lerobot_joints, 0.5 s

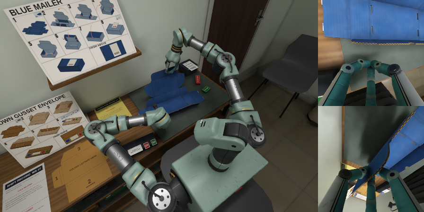R joints 113 27 -101 50 -95 110 -4, 640 -205 230, 9 32 -94, -99 13 -5, 0, tips 0 -10 146, 5 3 145, -4 3 146. L joints 97 21 -92 132 -139 93 19, 409 -20 73, 34 -29 -89, 32 -86 40, 2, tips 0 8 147, 8 -5 147, -9 -5 147. Torso joints 287. Base. Camera -42 234 862, 57 -29 -77, -52 -85 -6
{"right_j1.pos": 112.8, "right_j2.pos": 27.1, "right_j3.pos": -100.9, "right_j4.pos": 50.1, "right_j5.pos": -95.0, "right_j6.pos": 110.0, "right_j7.pos": -4.1, "right_grip.pos": 0, "right_thumb_x.pos": 0.0, "right_thumb_y.pos": -9.9, "right_thumb_z.pos": 145.5, "right_index_x.pos": 5.0, "right_index_y.pos": 3.4, "right_index_z.pos": 145.4, "right_middle_x.pos": -4.1, "right_middle_y.pos": 3.0, "right_middle_z.pos": 145.8, "left_j1.pos": 96.6, "left_j2.pos": 21.2, "left_j3.pos": -91.7, "left_j4.pos": 131.5, "left_j5.pos": -138.7, "left_j6.pos": 93.1, "left_j7.pos": 18.9, "left_grip.pos": 1, "left_thumb_x.pos": 0.0, "left_thumb_y.pos": 7.7, "left_thumb_z.pos": 147.0, "left_index_x.pos": 8.4, "left_index_y.pos": -4.7, "left_index_z.pos": 146.8, "left_middle_x.pos": -8.6, "left_middle_y.pos": -4.7, "left_middle_z.pos": 146.8, "t1.pos": 286.6, "forward.pos": 0.0, "left.pos": 0.0, "turn_left.pos": 0.0}

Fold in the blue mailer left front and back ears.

{"right_j1.pos": 112.7, "right_j2.pos": 27.2, "right_j3.pos": -100.6, "right_j4.pos": 50.5, "right_j5.pos": -95.0, "right_j6.pos": 109.4, "right_j7.pos": -3.6, "right_grip.pos": 30, "right_thumb_x.pos": 0.0, "right_thumb_y.pos": 19.5, "right_thumb_z.pos": 124.2, "right_index_x.pos": -28.2, "right_index_y.pos": -16.7, "right_index_z.pos": 110.0, "right_middle_x.pos": 30.7, "right_middle_y.pos": -17.5, "right_middle_z.pos": 109.6, "left_j1.pos": 94.3, "left_j2.pos": 31.4, "left_j3.pos": -99.9, "left_j4.pos": 132.1, "left_j5.pos": -140.7, "left_j6.pos": 70.4, "left_j7.pos": -17.9, "left_grip.pos": 0, "left_thumb_x.pos": 0.0, "left_thumb_y.pos": 1.0, "left_thumb_z.pos": 144.7, "left_index_x.pos": 1.4, "left_index_y.pos": -0.9, "left_index_z.pos": 144.1, "left_middle_x.pos": -1.7, "left_middle_y.pos": -0.5, "left_middle_z.pos": 144.5, "t1.pos": 286.6, "forward.pos": 0.1, "left.pos": -0.1, "turn_left.pos": 0.0}
